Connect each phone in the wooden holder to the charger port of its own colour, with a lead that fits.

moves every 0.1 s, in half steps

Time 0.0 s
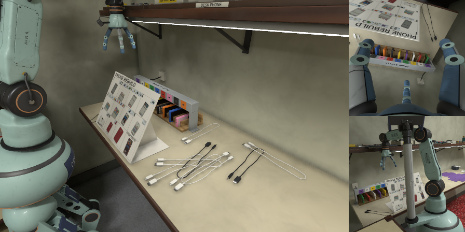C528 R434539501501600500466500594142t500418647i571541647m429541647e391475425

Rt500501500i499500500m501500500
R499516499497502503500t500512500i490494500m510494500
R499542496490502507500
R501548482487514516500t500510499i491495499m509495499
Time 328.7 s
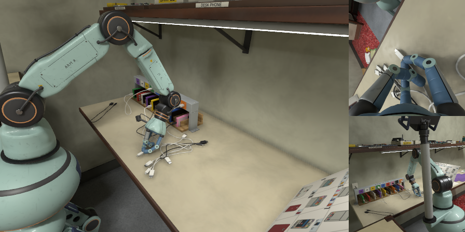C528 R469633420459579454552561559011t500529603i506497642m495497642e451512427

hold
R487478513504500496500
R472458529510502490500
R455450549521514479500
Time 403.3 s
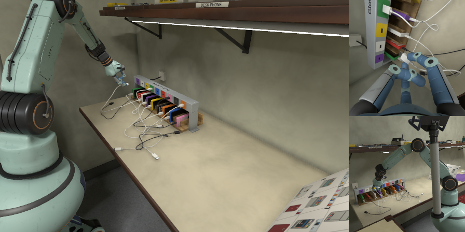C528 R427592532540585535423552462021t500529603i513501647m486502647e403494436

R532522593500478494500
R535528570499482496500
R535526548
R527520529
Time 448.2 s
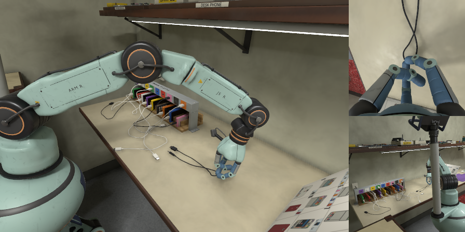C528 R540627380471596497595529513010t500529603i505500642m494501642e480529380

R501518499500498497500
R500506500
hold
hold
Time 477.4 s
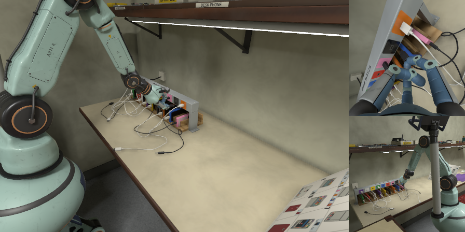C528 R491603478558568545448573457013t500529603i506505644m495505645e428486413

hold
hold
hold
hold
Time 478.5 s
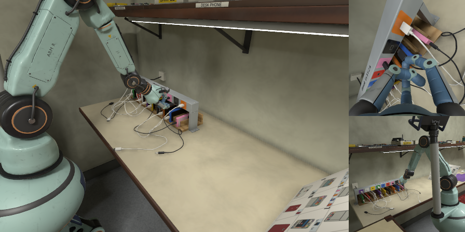C528 R491603478559568545448574457010t500529603i506500643m495500643e428486413

R504490507496502484500
R504486510496502482500
R504488510494502483500
R506496508
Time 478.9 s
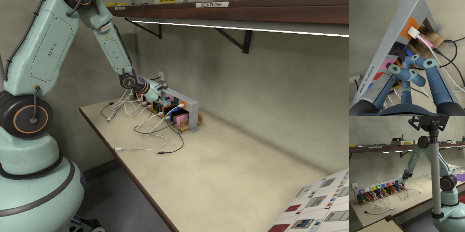C528 R492601479566562542456578455010t500529603i506500643m495500643e427487416

R504502507499500496500
R501506507
R501506507
R501504504
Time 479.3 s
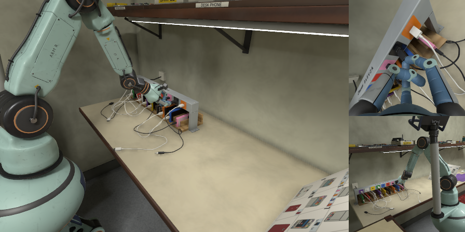C528 R493602481567561541458578454010t500529603i506500643m495500643e428488417

R501502504
R501504504
R503504503
R503500503
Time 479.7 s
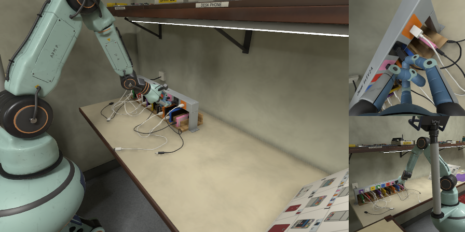C528 R493602482567561541458578454010t500529603i506500643m495500643e428489418

R506498503
R507496504
R507496504m509498495
R507498504m515496490
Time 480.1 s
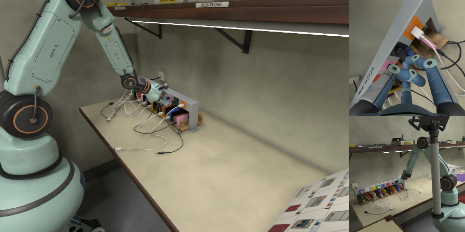C528 R493601482567561541458578454011t500529603i506501643m495501643e428488418

Rm520494485
Rm524493481
Rm515496490
Rm508498496
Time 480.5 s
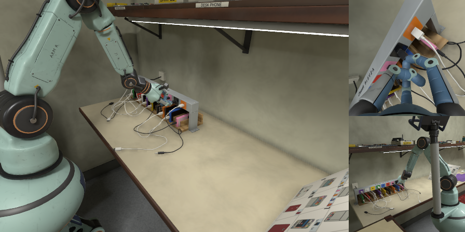C528 R494601482567561541458578454010t500529603i508501643m498500641e428488418

Rm505499497
hold
R504502507m505499498
R506502511i486497493m505499497
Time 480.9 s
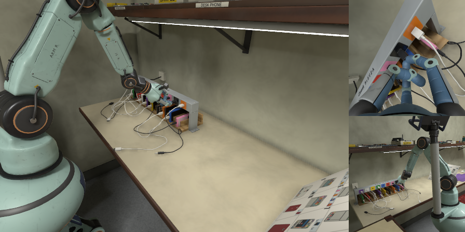C528 R494601482568561541457578454010t500529603i507502643m497501641e428489418

R510500513i484496491
R514498514
R517498517
R517498517
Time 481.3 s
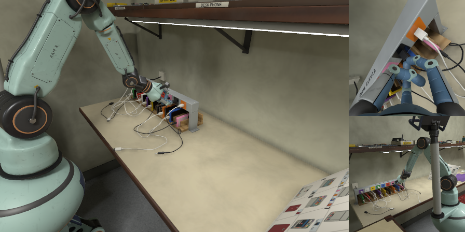C528 R495601483568561541457578454011t500529603i505504643m495502642e428489418

R513502510
R507502507
R504504504
R503506503
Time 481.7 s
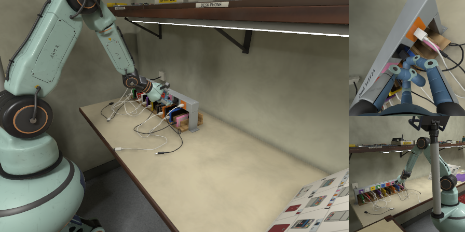C528 R495601483567561541457578454011t500529603i505503643m495502642e428489418

R503504503
hold
hold
Ri507506503m491508505
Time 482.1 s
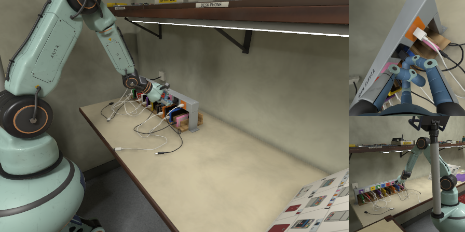C528 R495601483568561541458578454011t500529603i505502643m494501641e429489418

Ri509506504
Ri513508505m490507505
Ri518509506m491505504
Ri520509506m497502502
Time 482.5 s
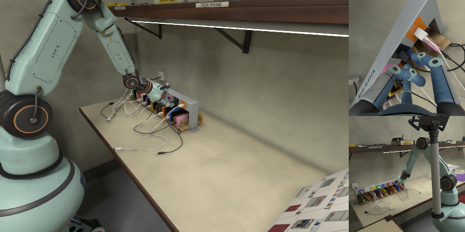C528 R495601484568561541458578454028t500529603i517510647m485509647e429489419

Ri503501501m499500500
Ri494497498m502499499
Ri490495497
hold
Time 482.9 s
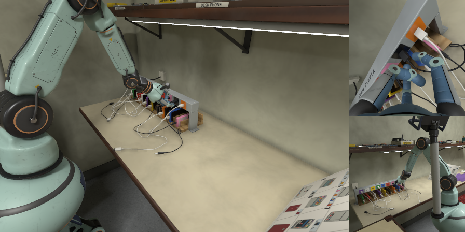C528 R495602484568561541458578454028t500529603i517510647m485509647e429489419

hold
R489474497
R479450490500498500500
R473436479492486500500
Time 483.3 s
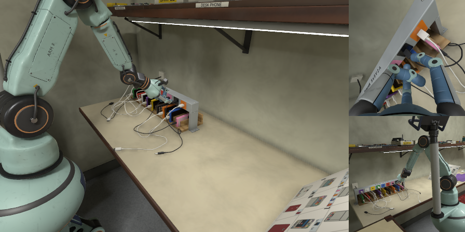C528 R492595482567561542459578453027t500529603i516509647m485509647e426486415

R474438472480472497500
R483452463472458498500
R490468459466452498500
R497482455462448496500
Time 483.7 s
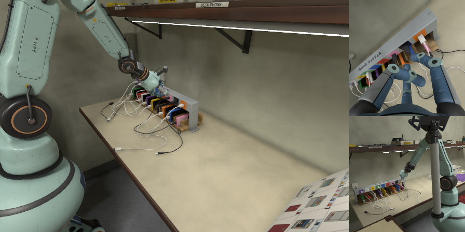C528 R488586474554570547479565427027t500529603i516509647m485509647e419478401

R501492453462448496500
R505498449462448499500
R506504448465450502500
R508510446466450503500
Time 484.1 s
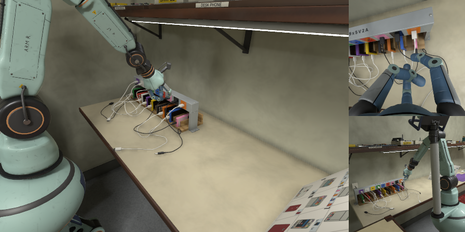C528 R489586463537582543512542410027t500529603i516509647m485509647e417475394

R511516446468446505500
R512520445469444506500
R515524445470444507500
R514526446473444510500
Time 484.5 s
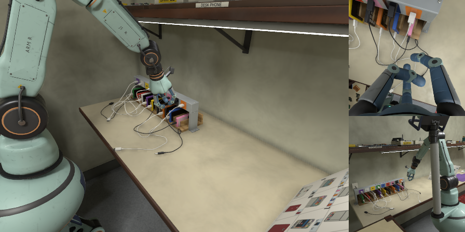C528 R491591451517592534547523415027t500529603i516509647m485509647e422477394

R515528447476442513500
R515532450479442516500
R515536453482442519500
R514538455485442521500
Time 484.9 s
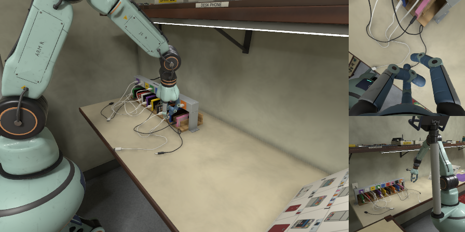C528 R493598440492597522577520440027t500529603i516509647m485509647e434482396

R514538457489444523500
R514542460492444526500
R512544462493442527500
R511546466498444528500
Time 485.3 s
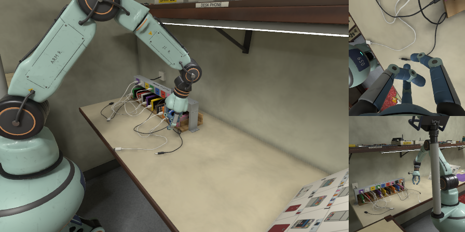C528 R495607431467594508591534475027t500529603i516509647m485509647e450493400

R508546472500448528500
R507546476502450530500
R505546480503452531500
R503540486503462525500
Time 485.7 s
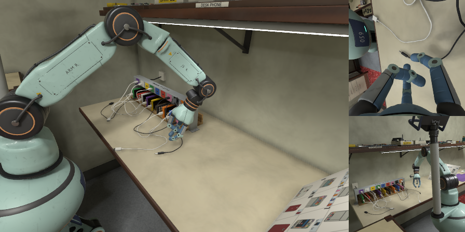C528 R496617425446584493584554508027t500529603i516509647m485509647e464509404

R500532492503474520500
R496530493502486513500
R496530493499494507500
R497518494499498504500
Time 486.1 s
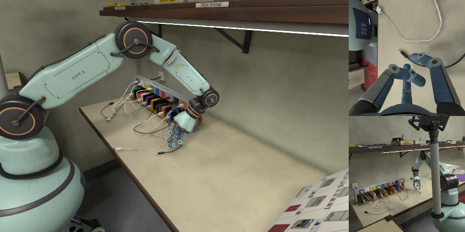C528 R495623424440579488577561516027t500529603i516509647m485509647e469518406

R499508499
hold
hold
hold
hold
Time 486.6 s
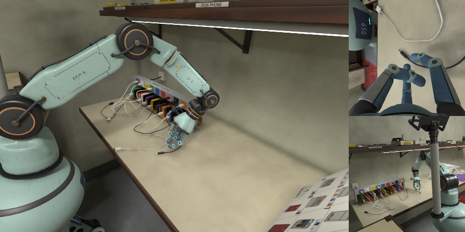C528 R495623424440579488577562516027t500529603i516509647m485509647e469519406

R493512490500498500500
R483522480500494500500
R479526476500494500500
R481526479499494499500
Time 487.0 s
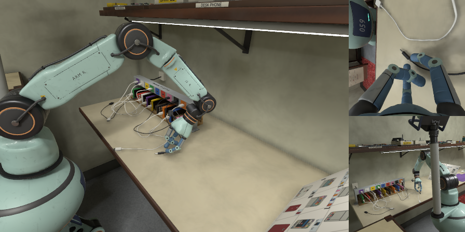C528 R491628420440579486577562519027t500529603i516509647m485509647e469519406

R490524487
R496522496
R500518500
R500512500
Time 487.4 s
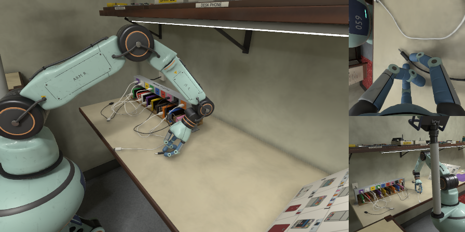C528 R491631419441579485577561519024t500529603i515506646m486506646e470520406

R499512499i499504501m499504501
Ri500508503m498508503
R497510500i500512503m497512504
Ri501517504m496516505
Ri502521505m495520506
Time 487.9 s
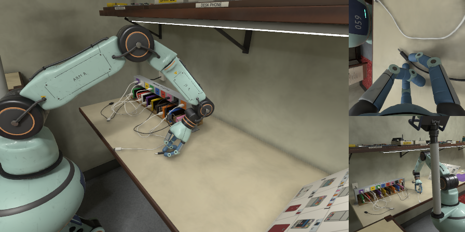C528 R491631419441579485577561519023t500529603i514505646m486505645e470521406

Ri503524505m495522506
Ri491498499m510496499
R500516500i477489487m522489488
hold
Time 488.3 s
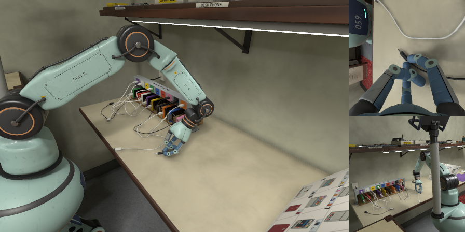C528 R491632418441579485577561519011t500529603i506502644m494502644e470521406

Ri489495493m510495494
Ri485495490m515496491
Ri485496490
hold
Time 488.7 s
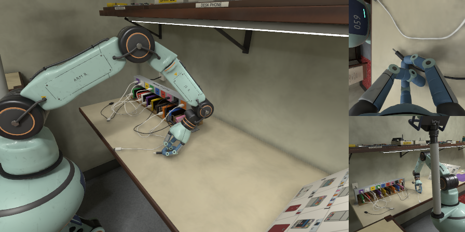C528 R490633418441579485577561519011t500529603i505498642m495497642e471522406

hold
hold
hold
R494472503501508496500
R485446507503520489500
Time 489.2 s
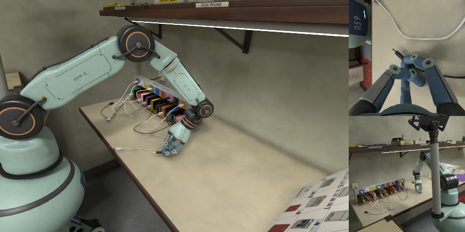C528 R490631419441580487578560518011t500529603i505497642m495497642e469519406

R472436514504536482500
R463436523505550477500
R458444529504558476500
R457458530503560480500
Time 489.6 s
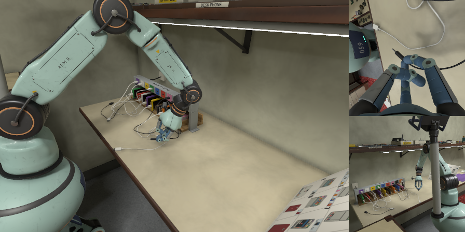C528 R483618424454588507588547491011t500529603i505497642m495497642e456499400

R455466534503560483500
R455472534503560483500
R454476536501560484500
R454478539503560486500
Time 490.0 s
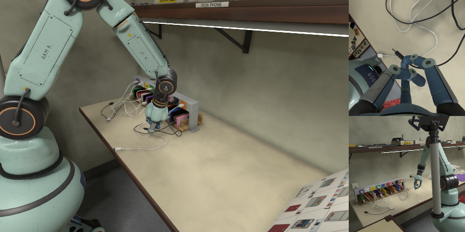C528 R474612432474593525581536453011t500529603i505497642m495497642e440485396

R452480543504560487500
R448482547504562487500
R447484552504562487500
R447486554506560489500
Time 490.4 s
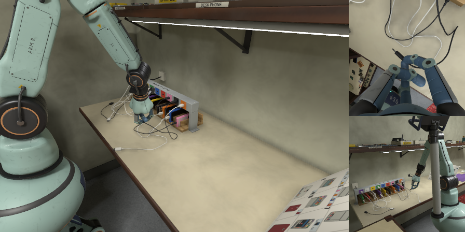C528 R464608442497594534554530422011t500529603i505497642m495497642e424477394

R446488561508562489500
R447492566510562490500
R448494570511560491500
R451496576511560491500
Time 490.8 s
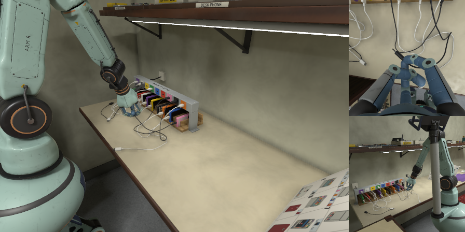C528 R453606456521591536517533407011t500529603i505497642m495497642e414475396

R459500580511560491500
R467506582513562490500
R480516584511562489500
R493528588511560489500
